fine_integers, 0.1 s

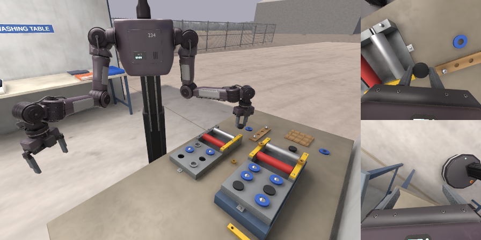R 490 -393 166, 0 0 -100, -93 38 0, 110. L 243 532 104, -1 0 -100, -12 99 0, 40. Base. Camera 1063 45 619, -87 12 -48, 14 99 0
49033,-39253,16589,17539,-26060,-23,11000,24257,53227,10388,1935,-31301,3,4003,0,0,0

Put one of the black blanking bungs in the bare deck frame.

48980,-39262,16592,17543,-26067,-38,11000,28943,48836,10427,-1900,-31394,107,2910,-1,2,-2
